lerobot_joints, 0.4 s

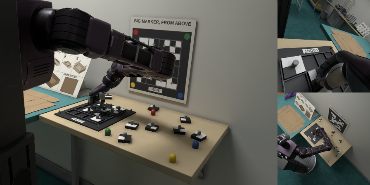R joints 65 45 -87 99 103 -60 -60, 411 -85 36, -4 -3 -100, -25 97 -2, 6, tips 13 28 104, 20 47 105, 5 46 104, -8 35 50, -18 34 45. Torso joints 643. Base. Camera -483 -465 404, 94 21 -28, 23 -97 6
{"j1.pos": 65.4, "j2.pos": 45.2, "j3.pos": -86.7, "j4.pos": 98.9, "j5.pos": 103.2, "j6.pos": -60.0, "j7.pos": -60.4, "grip.pos": 7, "thumb_x.pos": 12.8, "thumb_y.pos": 28.3, "thumb_z.pos": 104.2, "index_x.pos": 20.0, "index_y.pos": 46.8, "index_z.pos": 104.9, "middle_x.pos": 5.5, "middle_y.pos": 46.4, "middle_z.pos": 104.5, "ring_x.pos": -8.1, "ring_y.pos": 35.3, "ring_z.pos": 49.8, "little_x.pos": -18.0, "little_y.pos": 33.7, "little_z.pos": 45.5, "t1.pos": 643.4, "forward.pos": 0.0, "left.pos": 0.0, "turn_left.pos": 0.0}

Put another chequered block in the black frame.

{"j1.pos": 64.8, "j2.pos": 45.3, "j3.pos": -86.1, "j4.pos": 97.7, "j5.pos": 105.0, "j6.pos": -60.4, "j7.pos": -62.3, "grip.pos": 7, "thumb_x.pos": 12.9, "thumb_y.pos": 27.6, "thumb_z.pos": 104.1, "index_x.pos": 20.1, "index_y.pos": 47.9, "index_z.pos": 104.9, "middle_x.pos": 5.5, "middle_y.pos": 47.5, "middle_z.pos": 104.5, "ring_x.pos": -8.1, "ring_y.pos": 35.4, "ring_z.pos": 49.6, "little_x.pos": -17.5, "little_y.pos": 33.7, "little_z.pos": 46.3, "t1.pos": 643.4, "forward.pos": 0.1, "left.pos": 0.0, "turn_left.pos": 0.0}
